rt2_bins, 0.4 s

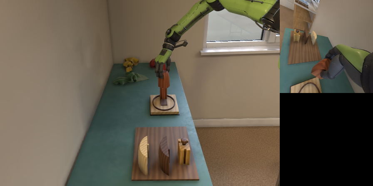R 436 -543 1054, -1 0 -100, 76 65 -1, 38, tips 16 19 124, 24 72 125, 6 72 125, -10 43 56. Base. Camera 696 648 1547, -9 -89 -44, -99 12 -4

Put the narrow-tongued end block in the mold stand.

0 126 112 112 126 128 75 192 128 128 128 128 128 128 128 128 128 128 128 128 128 128 128
